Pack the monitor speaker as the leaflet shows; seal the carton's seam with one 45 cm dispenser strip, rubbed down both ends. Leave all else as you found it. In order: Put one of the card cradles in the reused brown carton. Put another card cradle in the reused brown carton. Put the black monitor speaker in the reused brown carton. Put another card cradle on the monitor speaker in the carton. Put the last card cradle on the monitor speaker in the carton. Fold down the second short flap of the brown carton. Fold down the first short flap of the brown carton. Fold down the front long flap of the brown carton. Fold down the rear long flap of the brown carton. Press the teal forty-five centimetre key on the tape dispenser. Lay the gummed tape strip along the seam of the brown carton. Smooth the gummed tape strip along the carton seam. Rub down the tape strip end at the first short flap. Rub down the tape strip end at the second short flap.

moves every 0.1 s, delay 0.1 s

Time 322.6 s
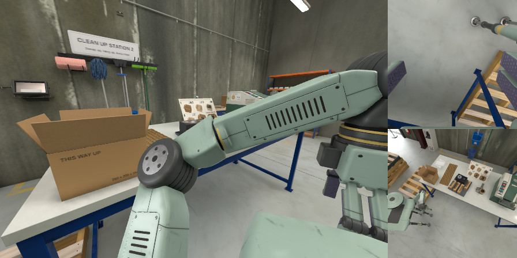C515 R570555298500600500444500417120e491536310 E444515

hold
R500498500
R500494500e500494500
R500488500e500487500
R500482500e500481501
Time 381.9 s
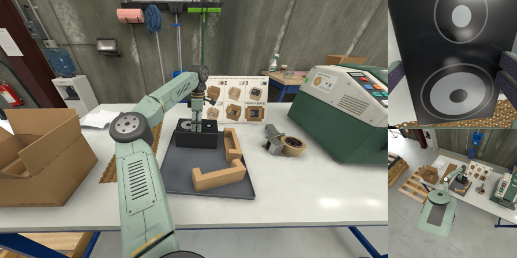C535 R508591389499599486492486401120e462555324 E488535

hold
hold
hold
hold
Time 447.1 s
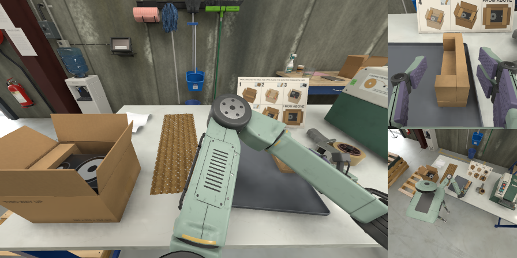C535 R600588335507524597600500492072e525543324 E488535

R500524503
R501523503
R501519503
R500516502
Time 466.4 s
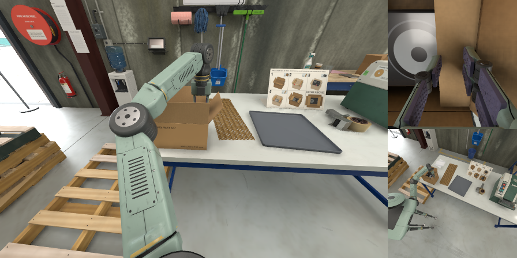C535 R512573393501600502600499494030e465547323 E488535

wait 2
R499497501
R497489501500500500540
R495473500502500499540
R496460500504500499540
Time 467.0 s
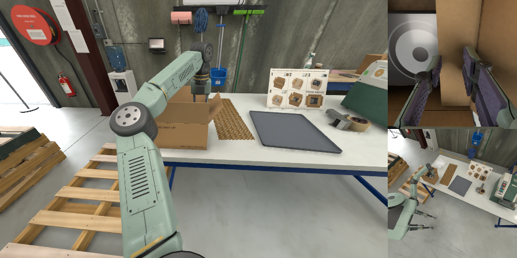C535 R511571393501600502600499494031e466546322 E488535

R500454500507500499540
R508456500509500498540
R518462499510501497540
R525472498509501498540
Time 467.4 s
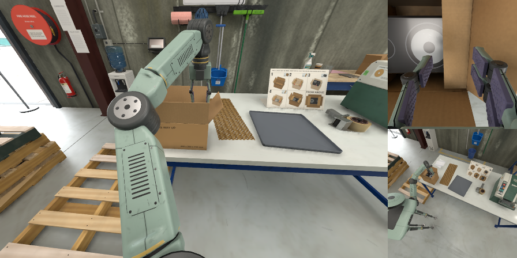C535 R511554393503599510600497494060e469538319 E488535

R530493497504500501500
R529515497499499503500
R521532498497500503500
R508537499497500502500
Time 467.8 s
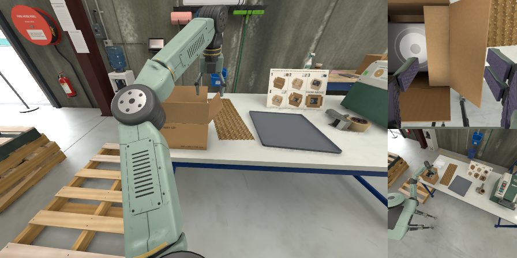C535 R522550392503599517600498494096e474535319 E488535

R494528500498500501500
R486514501
R480498501
R475486501
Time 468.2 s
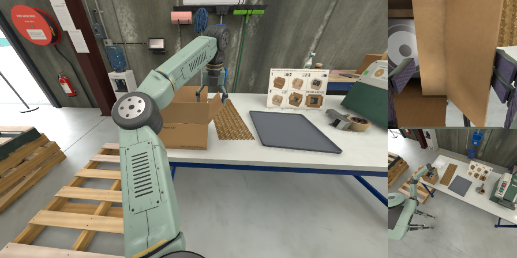C535 R522561392501599514600500494100e470540321 E488535

R471482502
R469485502
R465492502
R462499503
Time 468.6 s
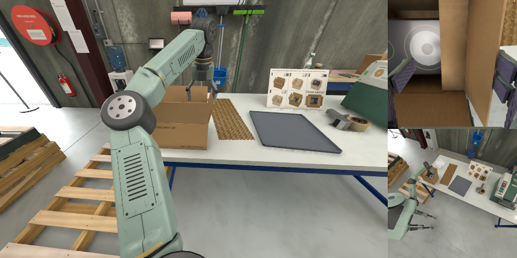C535 R511555393501599514600500493100e466538318 E488535

R459512503
R460524503
R468533502
R477535501
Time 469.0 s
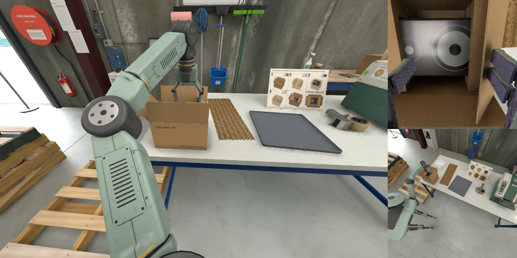C535 R495559394501599514600500494100e457541314 E488535

R486530501
R493521501e490513500
R498510500e496509502
Re499504501
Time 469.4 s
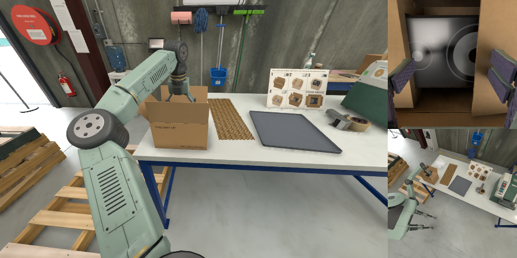C535 R488571394501599514600500494100e449547312 E488535

hold
R500500500
hold
hold
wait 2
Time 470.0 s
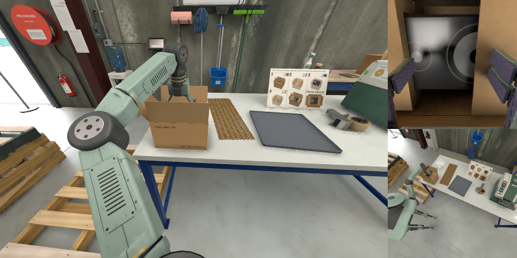C535 R488572394501599514600500494100e449548313 E488535

hold
R499494500
R499486500
R498472500
R495463501
R481462502
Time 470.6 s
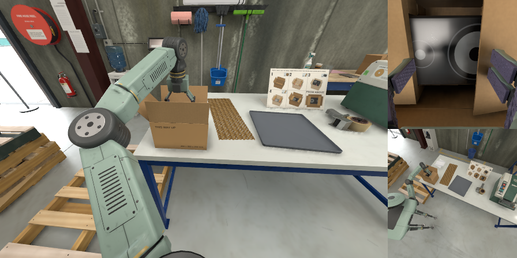C535 R488568394501599514600500494100e451545313 E488535

R465468503
R451479503
R446488504
R443496504
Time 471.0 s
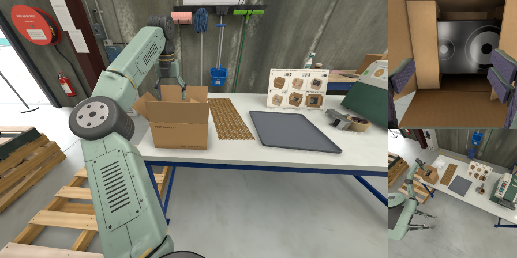C535 R475553395502599514600499493100e455539312 E488535

R446501504
R455510503
R467520503
R485528502
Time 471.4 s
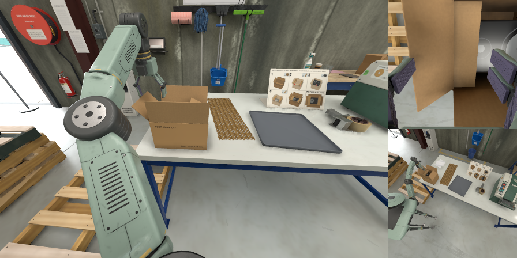C535 R454553396502599514600499493100e453539311 E488535

R499530501
R512516499
R519498498
R525485498
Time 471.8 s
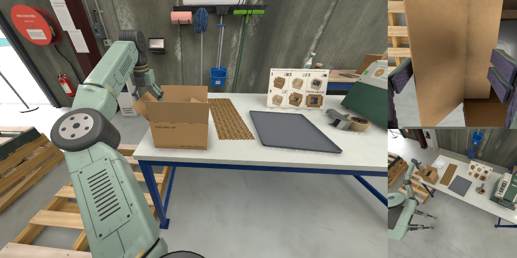C535 R452563397501599514600500494100e446544308 E488535

R528481499
R529483499
R532486498
R537493497
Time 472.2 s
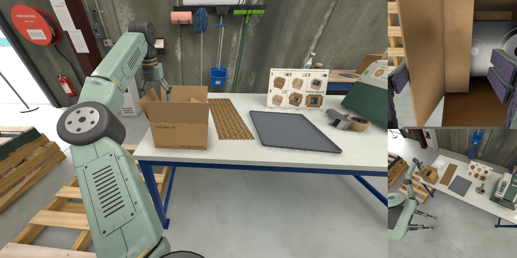C535 R462557396501599514600500494100e451541310 E488535

R541502497
R541514498
R538524498
R531532498
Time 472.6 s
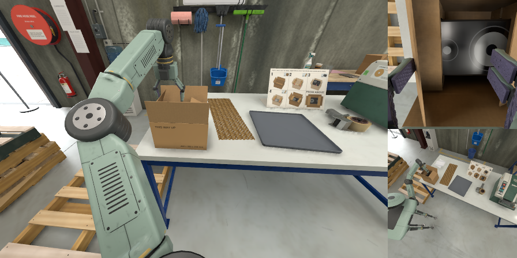C535 R478557395501599514600500494100e453540311 E488535

R522535498e490520505
R514530499
R509522500
R502510500
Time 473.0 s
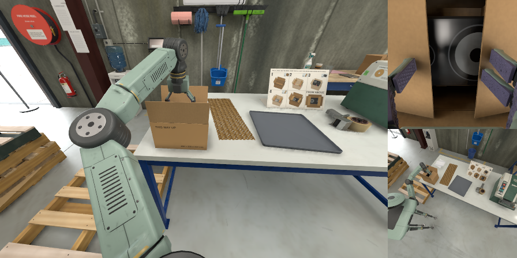C535 R488570394501599514600500494099e450547313 E488535

hold
hold
hold
hold
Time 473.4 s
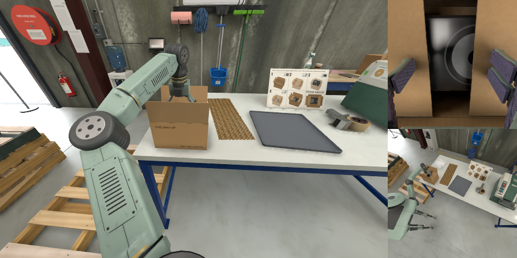C535 R489573394501599514600500494100e449548313 E488535

hold
R500494500
R500486500
R500473500501500500500
R500464499504499499485
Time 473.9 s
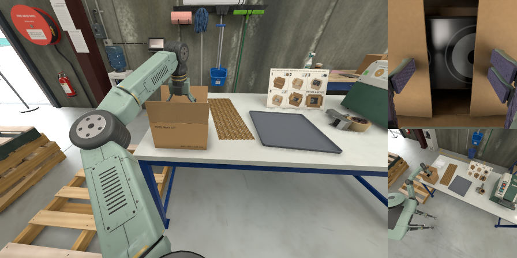C535 R489570394501599514600500494100e450547313 E488535

R499463498512499498500
R498468496521499497500
R498472494528498495500
R498474493531498494500
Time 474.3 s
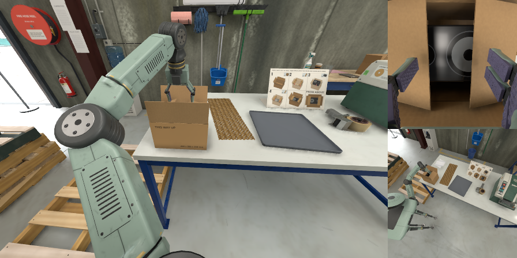C535 R488556394503595530600498495090e447542307 E488535

R498475493532498494500
R498477494532499494500e462524465
R499487494527500494500
R499500495520500495500
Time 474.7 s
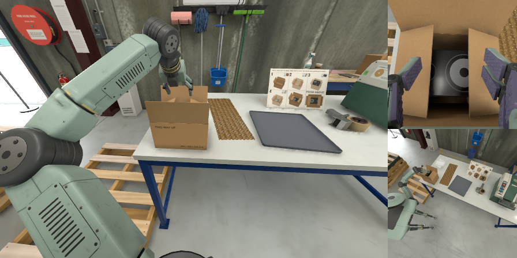C535 R488547391508577564600494496085e430547292 E488535

R500517498511500497500
R500529499
R500534499497500500500
R500532497492501501500
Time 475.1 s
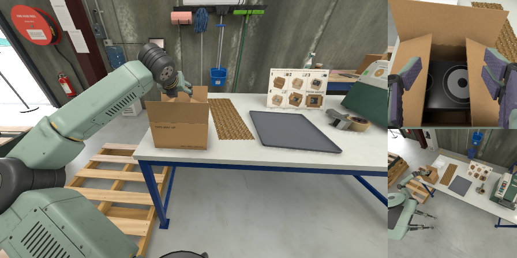C535 R488550390511558581599489494085e422557285 E488535

R500525496487501502500
R500520495482502503500
R500517494479502503500
R500517493479502504500
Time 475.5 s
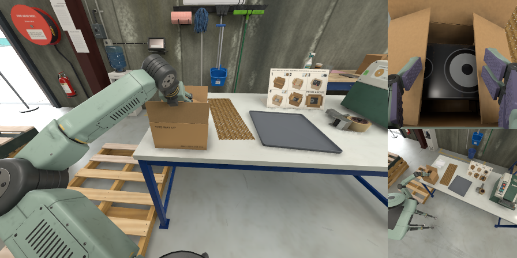C535 R488561388511570570599491494085e423557287 E488535

R500517494480501504500
R501516495480501503500
R501514503484501502500
R502511512490501502500
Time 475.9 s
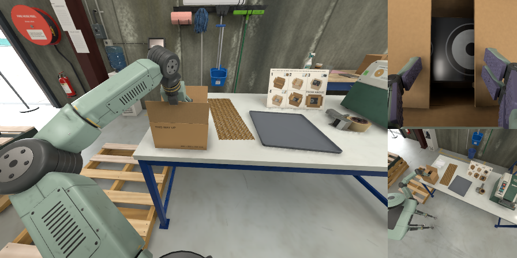C535 R487567386508586550600494494085e430552294 E488535

R502508520498500501500
R503505525504499499500
R503503527509499499500
R502501527511499498500
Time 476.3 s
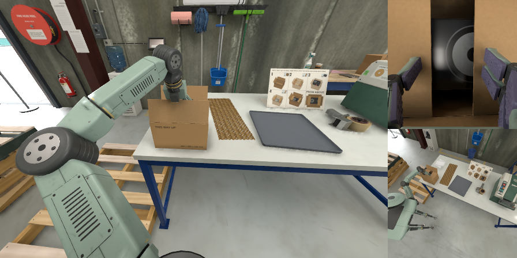C535 R488569391508592539600494493085e435551301 E488535

R501500527514499498500
R500499526515498498500
R501500525517498497500
R501500525518498497500
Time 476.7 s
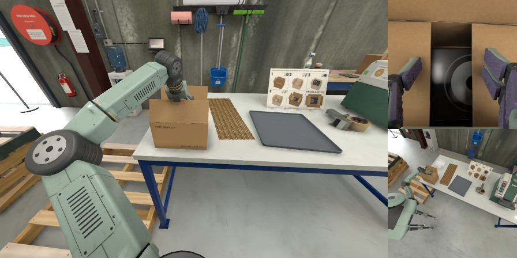C535 R488570403509584554600493494085e434554302 E488535

R500500519519499497500e487522494
R500499511520499497500e484522489
R500499505520498497500
R500501502519498497500
